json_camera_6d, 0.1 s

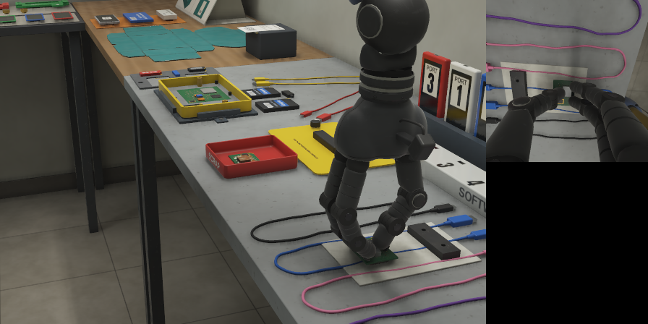R 158 90 818, -1 93 37, -94 11 -32, 6, tips 0 -15 177, 15 14 178, -15 14 178. Base. Camera 1278, -1 -93 -37
{"arm": {"position": [0.158, 0.090, 0.818], "rotation": [0.335, 0.352, -0.874, -0.942, 0.111, -0.316], "gripper": 0.006, "thumb": [0.000, -0.015, 0.177], "index": [0.015, 0.014, 0.178], "middle": [-0.015, 0.014, 0.178]}, "base": [0.000, 0.000, 0.000]}

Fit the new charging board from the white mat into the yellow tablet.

{"arm": {"position": [0.157, 0.093, 0.820], "rotation": [0.336, 0.352, -0.874, -0.942, 0.111, -0.317], "gripper": 0.006, "thumb": [0.000, -0.015, 0.177], "index": [0.015, 0.013, 0.178], "middle": [-0.015, 0.014, 0.178]}, "base": [0.000, 0.000, 0.000]}
